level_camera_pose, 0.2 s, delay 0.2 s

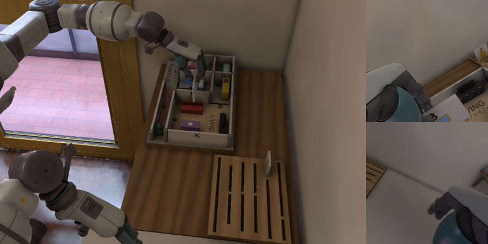R -165 793 428, 0 100 -1, 93 0 -37, 119, tips 21 -14 152, 30 130 154, 6 130 155. L 45 882 1161, 23 97 -5, -97 23 11, 3, tips 22 -48 153, 29 -70 155, 6 -71 154. Base. Camera 1042, 0 70 72, 100 0 0
R459698357500600499593500463119t500500500i500500500m500500500 L511720540523597495403523511003t500500500i500500500m500500500 B500500500

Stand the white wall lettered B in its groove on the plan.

L498721563519598495403520511000t502478492i499514494m500507497
